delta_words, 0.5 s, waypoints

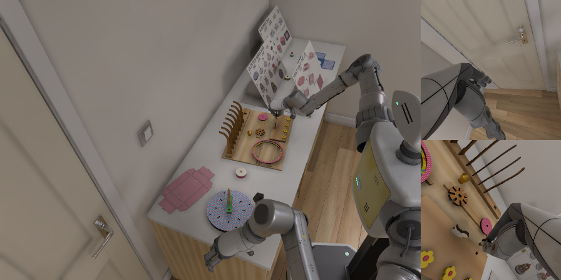R 292 1232 1343, 13 91 38, -94 0 33, 0, tips 16 38 135, 18 55 135, 7 48 70, -11 46 62. L -7 895 378, 0 100 0, 98 0 22, 104, tips 9 10 133, 25 -112 135, 6 -113 135, -11 -113 131. Base. Camera 1310, -5 73 69, 100 7 0

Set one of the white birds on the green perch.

R left 123 up 66 near 132 ccw 2t501510498i500497498m500500500r500500500 L right 0 tipaway 0 B500500500
